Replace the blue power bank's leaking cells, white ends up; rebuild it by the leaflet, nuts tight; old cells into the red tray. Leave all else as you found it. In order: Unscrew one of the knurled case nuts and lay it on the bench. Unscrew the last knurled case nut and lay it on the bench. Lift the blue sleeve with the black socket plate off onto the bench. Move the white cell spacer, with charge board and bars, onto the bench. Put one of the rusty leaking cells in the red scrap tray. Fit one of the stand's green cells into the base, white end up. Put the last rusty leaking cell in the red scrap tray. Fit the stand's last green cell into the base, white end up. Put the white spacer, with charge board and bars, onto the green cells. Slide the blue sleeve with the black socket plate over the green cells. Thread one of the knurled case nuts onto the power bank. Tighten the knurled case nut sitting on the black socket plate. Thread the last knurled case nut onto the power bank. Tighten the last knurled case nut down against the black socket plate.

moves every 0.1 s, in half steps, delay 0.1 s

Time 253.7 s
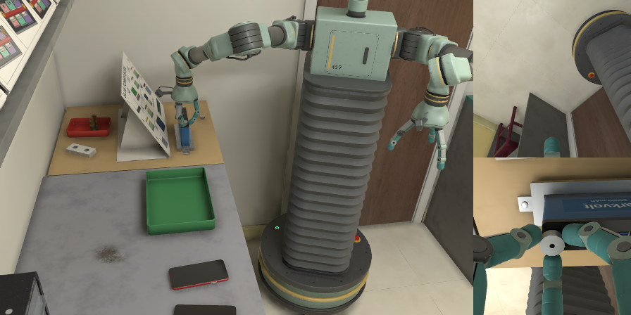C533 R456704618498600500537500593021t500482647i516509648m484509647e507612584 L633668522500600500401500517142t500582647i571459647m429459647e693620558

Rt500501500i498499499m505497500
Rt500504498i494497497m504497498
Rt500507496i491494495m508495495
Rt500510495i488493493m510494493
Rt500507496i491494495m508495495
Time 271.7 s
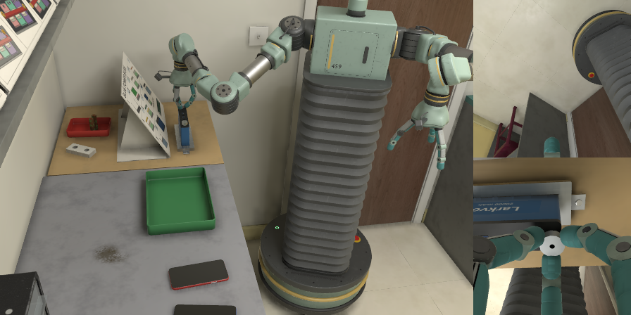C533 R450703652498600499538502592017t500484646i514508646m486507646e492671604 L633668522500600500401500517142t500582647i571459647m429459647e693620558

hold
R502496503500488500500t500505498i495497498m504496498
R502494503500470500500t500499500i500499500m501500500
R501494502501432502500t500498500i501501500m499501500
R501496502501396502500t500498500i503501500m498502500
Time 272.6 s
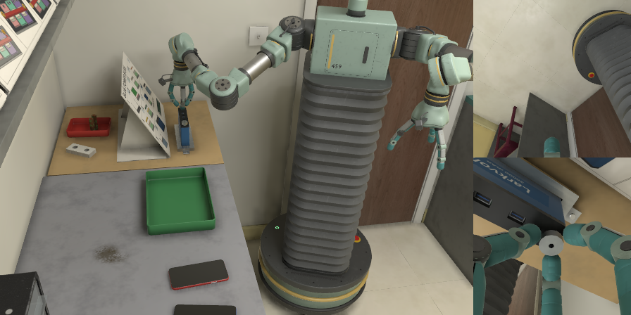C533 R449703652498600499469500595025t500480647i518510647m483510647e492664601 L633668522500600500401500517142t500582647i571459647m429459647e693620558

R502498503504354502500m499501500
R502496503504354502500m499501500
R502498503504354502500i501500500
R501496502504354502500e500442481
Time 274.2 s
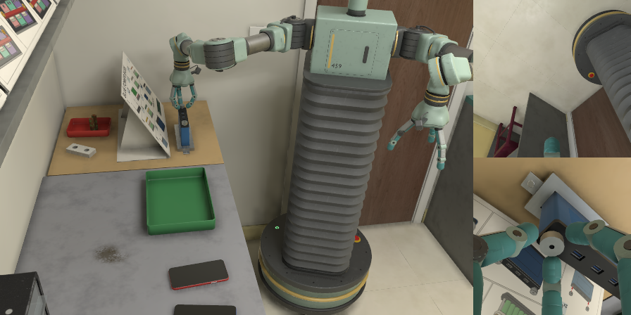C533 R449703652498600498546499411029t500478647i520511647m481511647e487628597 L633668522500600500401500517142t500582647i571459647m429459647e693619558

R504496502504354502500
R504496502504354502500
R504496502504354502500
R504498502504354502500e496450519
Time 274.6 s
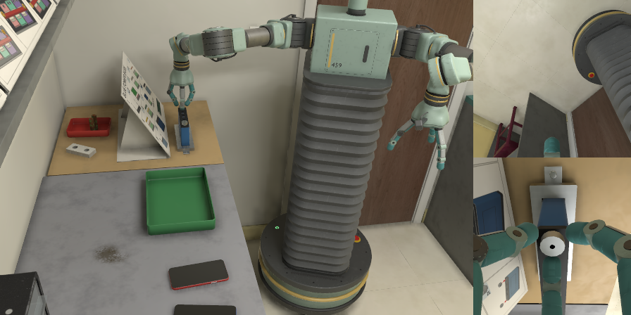C533 R449703652498600498597502474029t500478647i519511647m481511647e486619599 L633668522500600500401500517142t500582647i571459647m429459647e693619558

R501496502504354502500
R503496501504362502500
R503496501501400502500
hold
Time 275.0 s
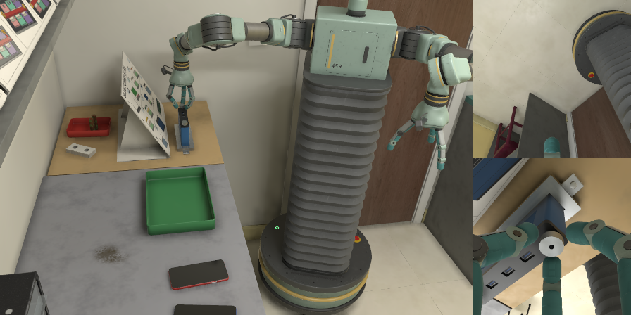C533 R449703652498600499585502553029t500478647i520511647m481511647e485611602 L633668522500600500401500517142t500582647i571459647m429459647e693620558

hold
hold
R501496502501498502500
hold
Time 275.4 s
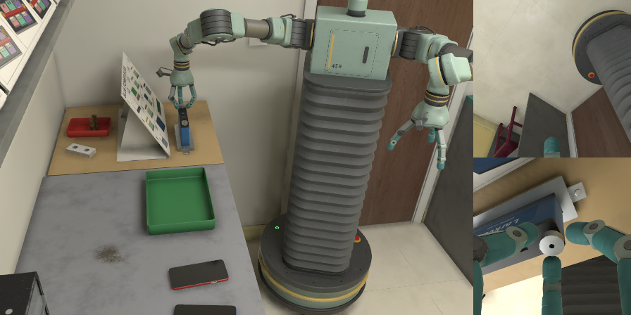C533 R450703652498600498570503572029t500478647i520511647m481511647e484608604 L633668522500600500401500517142t500582647i571459647m429459647e693620558

hold
hold
hold
Rt500505500i496498500m504498500
Rt500506500
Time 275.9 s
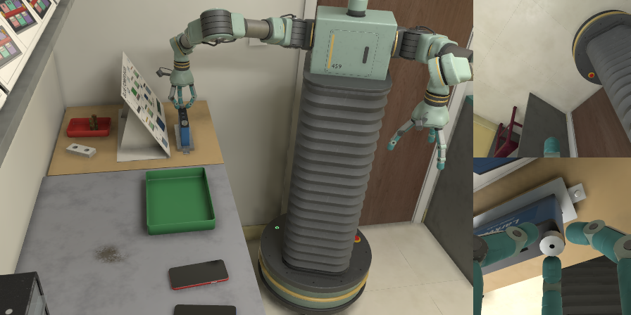C533 R449703652497600499569503572029t500478647i519511647m481511647e485608603 L633668522500600500401500517142t500582647i571459647m429459647e693620558

R502498503t500506500i495498500m504498500
Rt500506500i495498500m505497500
Rt500501499i495498500
Rt500500499i498499500m500500499
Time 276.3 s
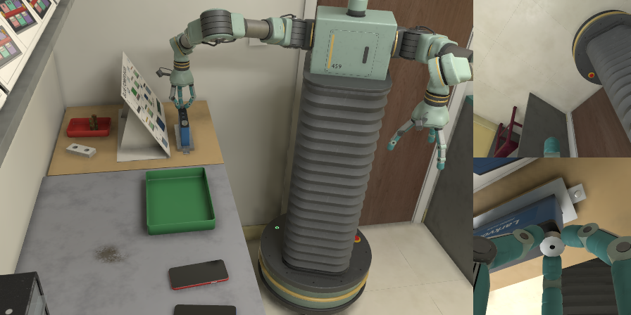C533 R449703652497600499569503572018t500483648i514509647m485509647e485608604 L633668522500600500401500517142t500582647i571459647m429459647e693620558

Rt500505497i496497497m505497497
Rt500510496i492495495m509495495
Rt500512495i489494494m512494494
Rt500510496i492495495m510495495
R504496502500504500500i492495496
R504496502500516500500m510494495
R504498502499538498500
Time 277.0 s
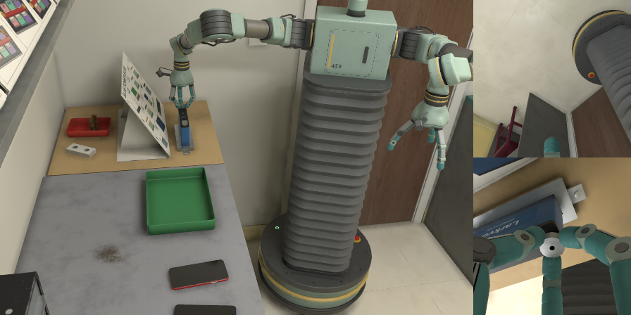C533 R449703652497600499570503572016t500485647i513508646m485509646e485608604 L633668522500600500401500517142t500582647i571459647m429459647e693620558

R504498502497574499500
R502498503497606499500
R502498503497630499500t500507497i492498496m507494496
R503498501496640498500
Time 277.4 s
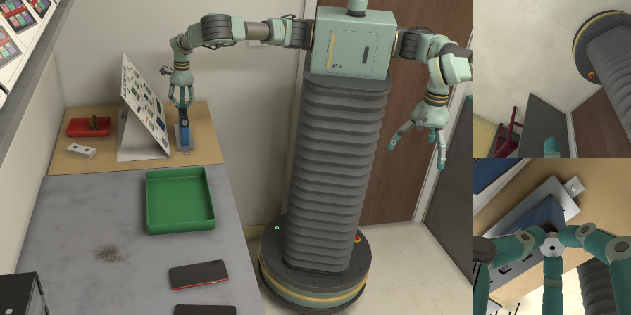C533 R449703652498600499590503544016t500485647i514507646m486509646e485612602 L633668522500600500401500517142t500582647i571459647m429459647e693620558

R503498501496642498500t500508497i491497496m508493496
R503498501494644499500i490496496m509492495
R503496501496644498500t500509496i489496495m510491494
R503496501496644498500
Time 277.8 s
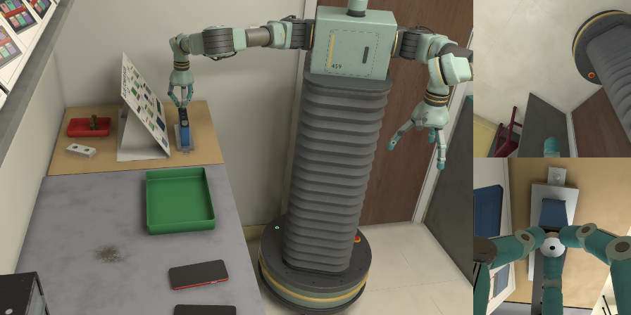C533 R449703652498600499594502467016t500485647i514507646m486509646e486621598 L633668522500600500401500517142t500582647i571459647m429459647e693620558

R503496501496644498500e513548483
R503498501497644499500
R503498501497644499500
R501496502497644499500
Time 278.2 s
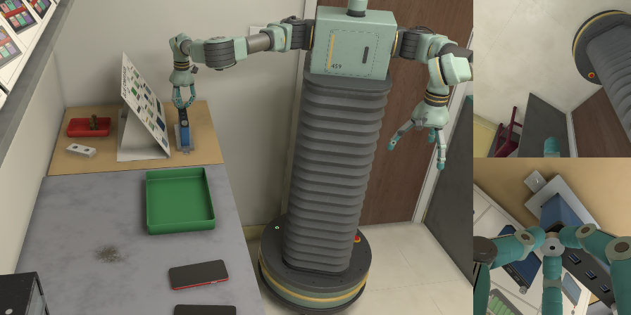C533 R450703652498600499541500409016t500485647i514507646m485509646e488629596 L633668522500600500401500517142t500582647i571459647m429459647e693620558

R501496502494644499500
R501498502494644499500
R501498502494644499500
R502496503496644498500
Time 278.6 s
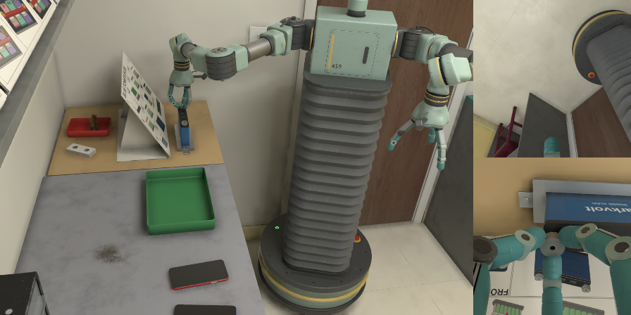C533 R450703652498600499461498408016t500485647i514508646m485509646e489638595 L633668522500600500401500517142t500582647i571459647m429459647e693620558

R502496503496644498500e508552502
R502496503496642498500
R502498503497644499500
R502498503497644499500
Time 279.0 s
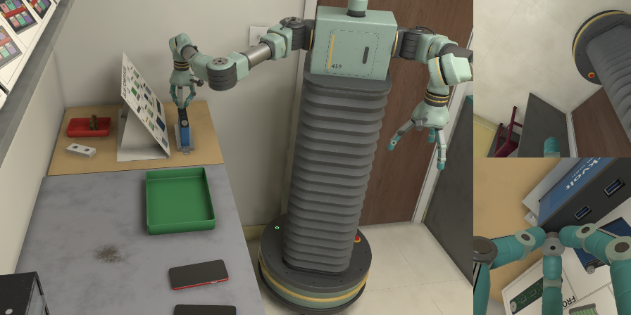C533 R450703652498600499406498465016t500485647i514508646m485509646e490646596 L633668522500600500401500517142t500582647i571459647m429459647e693620558

R502496503497644499500i488496494
R500496504496644498500e506550513
R502496506496644498500
R503496505497644499500
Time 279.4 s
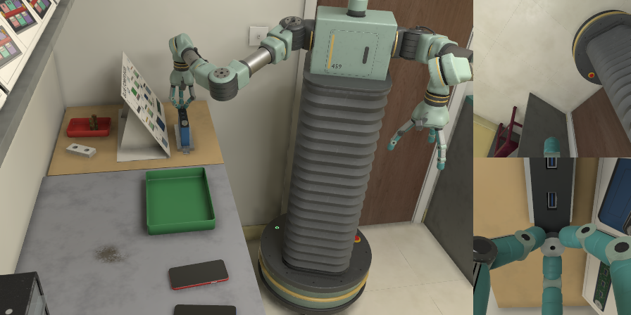C533 R449703652498600499410498544016t500485647i514508646m485509646e491656597 L633668522500600500401500517142t500582647i571459647m429459647e693620558

R503496505497644499500
R503496505497644499500
R503496505496644500500
R503496505497636499500
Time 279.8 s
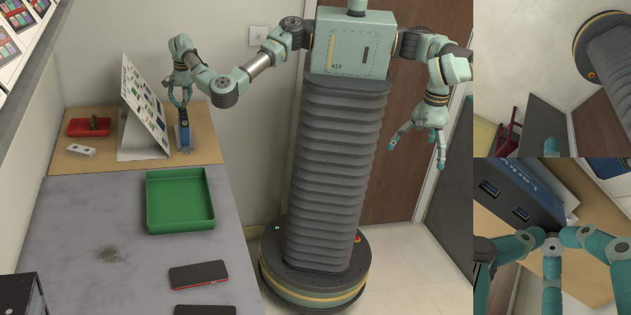C533 R449703652498600499470500595016t500485647i513508646m485509646e492664601 L633668522500600500401500517142t500582647i571459647m429459647e693620558

R503496505497598499500
R502496503497556499500
hold
R502496503500506500500
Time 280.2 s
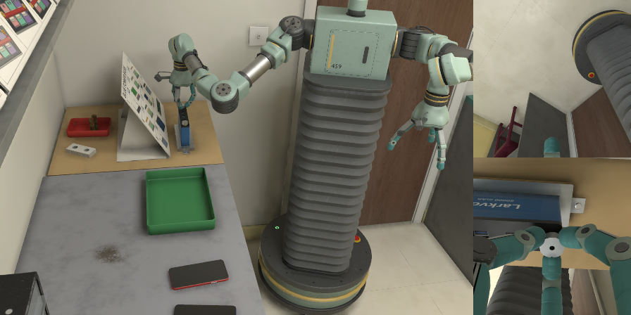C533 R449703652498600499531502595016t500485647i513508646m485508646e492670604 L633668522500600500401500517142t500582647i571459647m429459647e693620558

hold
hold
R504496502500488500500t500505498i494499497m506496497
R505496504500470500500t500501500i500500501m501500500e502488489
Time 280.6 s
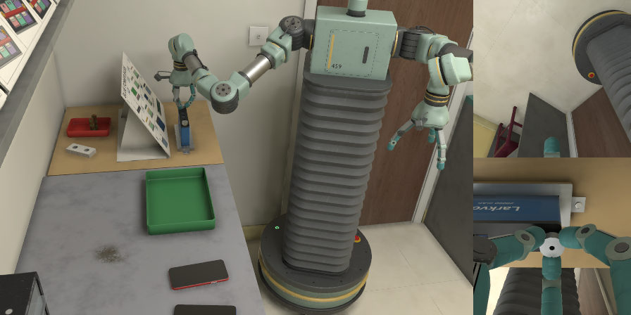C533 R449703652498600499533502594016t500485647i513508646m485508646e492670604 L633668522500600500401500517142t500582647i571459647m429459647e693620558

R505496504501432502500t500498500i501501500m499501500
R504498502501396502500t500497500i503501500m498501500
R502498503504368502500t500497499i503502499m497502499
R501498502504358502500t500495499i505502500m496503500
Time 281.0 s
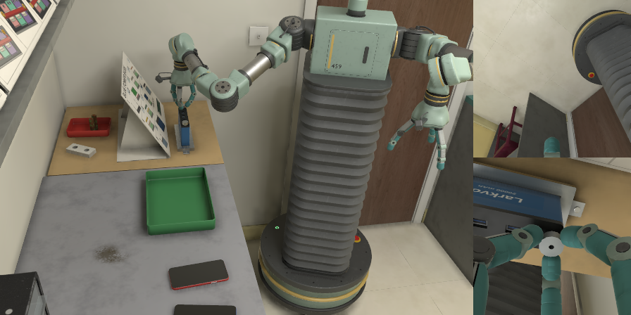C533 R450703652498600498503502600021t500482647i515509646m483509647e492667602 L633668522500600500401500517142t500582647i571459647m429459647e693620558

R501496502504354502500t500496500i504502500m498502500e498446475
R503496501504354502500
R503496501504354502500
R503496501504354502500
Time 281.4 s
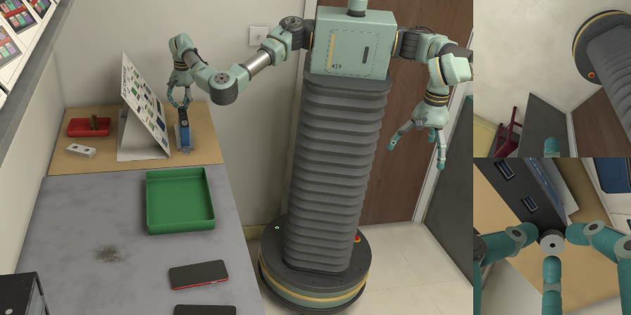C533 R449703652498600499429499571029t500477647i519511646m481511646e491658599 L633668522500600500401500517142t500582647i571459647m429459647e693620558

R501496502504354502500
R502496503504354502500
R501498502504354502500
R503496501504354502500
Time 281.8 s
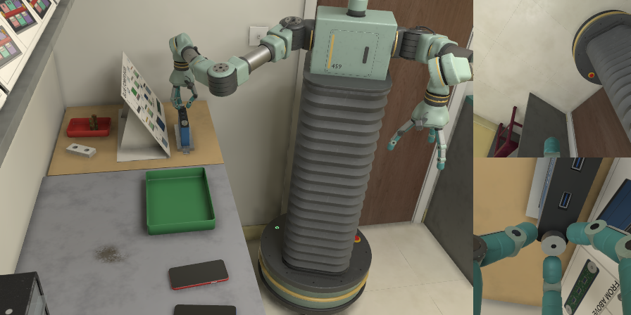C533 R449703652498600499400498496030t500477647i520512646m481511646e490650596 L633668522500600500401500517142t500582647i571459647m429459647e693620558

R503496501504354502500e497442492
R503496501504352502500
R502496503504352502500
R502498503504354502500
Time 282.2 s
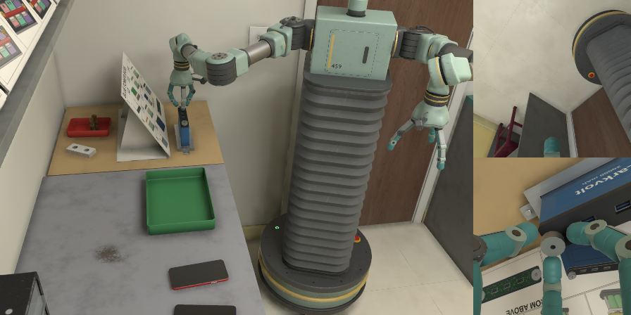C533 R449703652497600498436497424030t500477647i520512646m481511646e489640595 L633668522500600500401500517142t500582647i571459647m429459647e693620558

R502498503504354502500
R503498501504354502500
R503496501504354502500
R503496501504354502500
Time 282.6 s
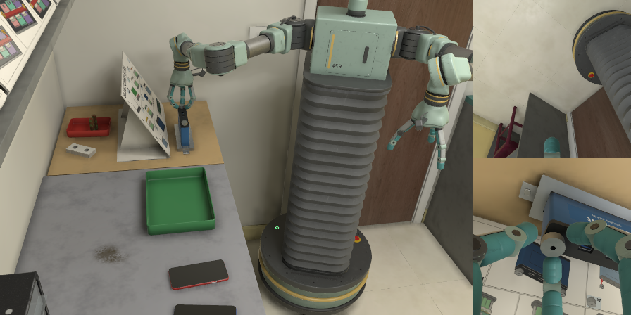C533 R449703652498600498513499401030t500477647i520512646m481511646e488631596 L633668522500600500401500517142t500582647i571459647m429459647e693620558

R501496502504354502500e497448507
R503496501504352502500
R501496502504352502500
R502496503504354502500
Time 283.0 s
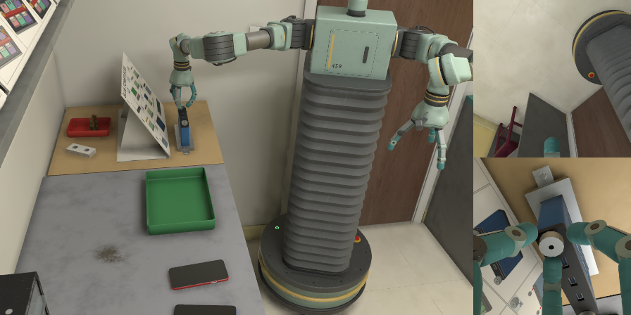C533 R449703652498600498582501443030t500477647i520512646m481511646e487623598 L633668522500600500401500517142t500582647i571459647m429459647e693620558

R504498502504354502500
R504498502504354502500
R504496502504354502500e497446521
R503496501504360502500
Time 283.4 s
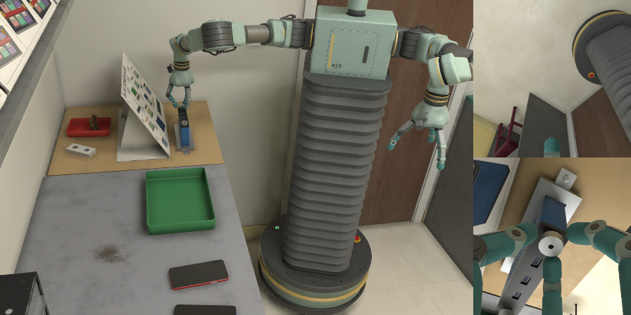C533 R449703652498600499598502522030t500477647i520512646m481511646e485614601 L633668522500600500401500517142t500582647i571459647m429459647e693620558

R503496501501400502500
R502496503501444502500
R502496503
hold
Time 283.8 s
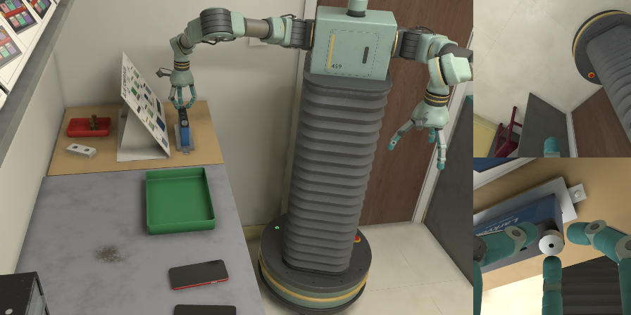C533 R449703652498600499566503575030t500477647i520512646m481511646e484607604 L633668522500600500401500517142t500582647i571459647m429459647e693620558

hold
hold
Rt500506499i496498500m504498500
hold
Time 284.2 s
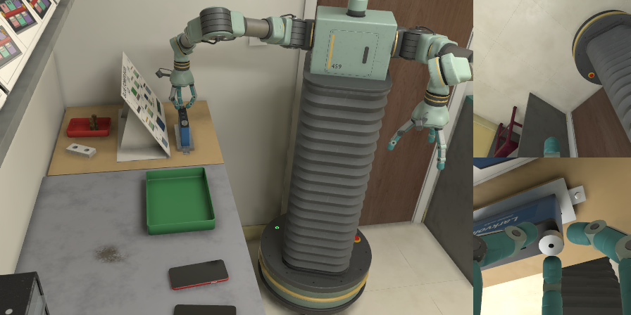C533 R449703652497600499564503577030t500477647i520512646m481511646e484607604 L633668522500600500401500517142t500582647i571459647m429459647e693620558

R501498502t500506500i496498500m504498500
Rt500504500i496497500m504497500
Rt500499500i496497500m504498500
Ri496497500m499500500
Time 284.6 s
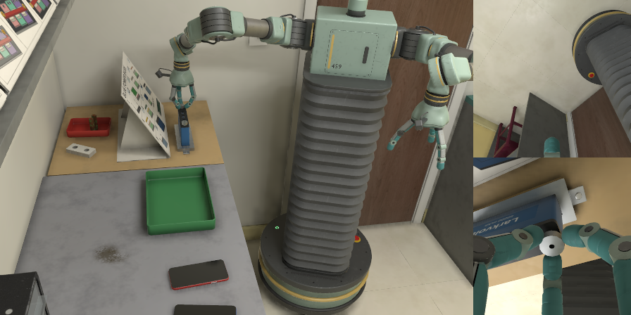C533 R449703652497600499564503577019t500483647i515509647m485509647e484607604 L633668522500600500401500517142t500582647i571459647m429459647e693620558

Rt500503499i498499499m502498499
Rt500507498i494497497m506496497
Rt500509497i493496495m509495495
Rt500507497i493496496m509495496
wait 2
R504496502500508500500
R504498502500524500500
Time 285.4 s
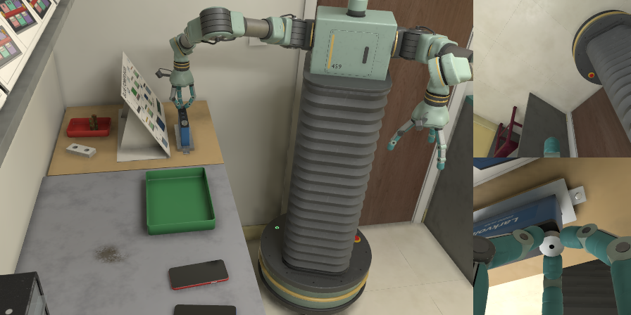C533 R449703652497600499564503577017t500484646i514508646m486509646e484607604 L633668522500600500401500517142t500582647i571459647m429459647e693620558

R503498501499556498500
R503498501497592499500
R501498502496622498500
R502498503496638498500
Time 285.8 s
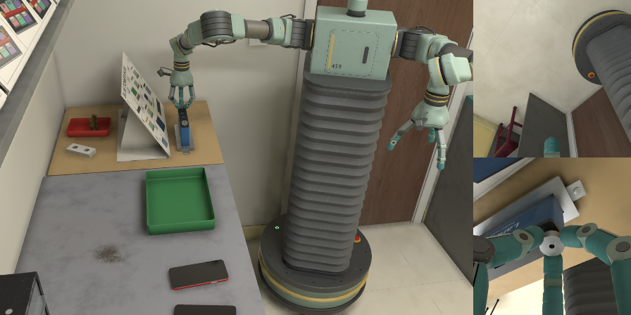C533 R449703652498600499581502558017t500484646i514508646m487509646e485610603 L633668522500600500401500517142t500582647i571459647m429459647e693620558

R502498503496642498500
R502496503497644499500t500508497i491496496m508494495
R502496503497644499500t500509496i490495495m510493494
R504498502497646499500i489495495
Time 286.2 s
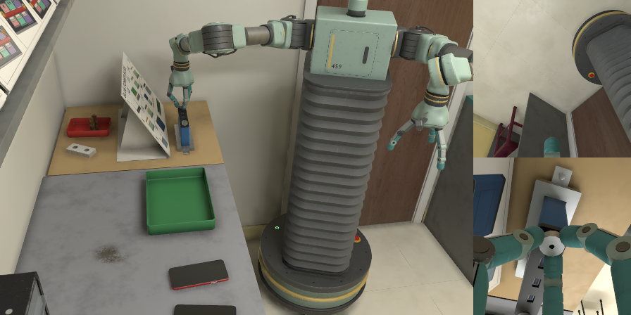C533 R449703652498600499599502484017t500484646i514508646m486509646e486618599 L633668522500600500401500517142t500582647i571459647m429459647e693620558

R504498502496646498500
R504496502496646498500
R501496502494646499500e509548487
R501496502494646499500
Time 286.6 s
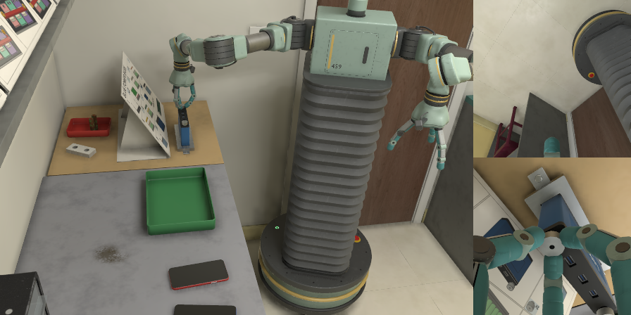C533 R449703652498600499555500416017t500484646i513508646m486509646e487627596 L633668522500600500401500517142t500582647i571459647m429459647e693620558

R501496502494646499500
R504496502496644498500
R504498502496644498500
R504498502496646498500
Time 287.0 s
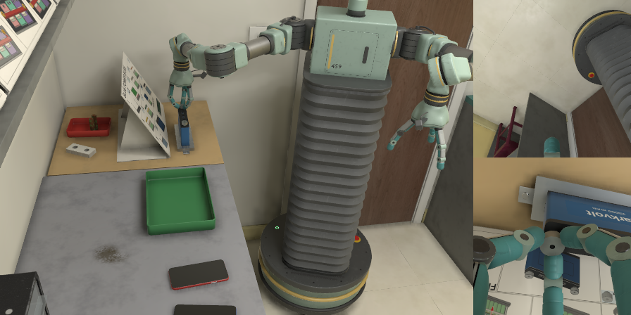C533 R449703652498600499476498403017t500484646i514508646m486509646e488635595 L633668522500600500401500517142t500582647i571459647m429459647e693620558

R501496502497646499500
R501496502496646498500
R501496502496644498500e512552500
R504496502494644499500
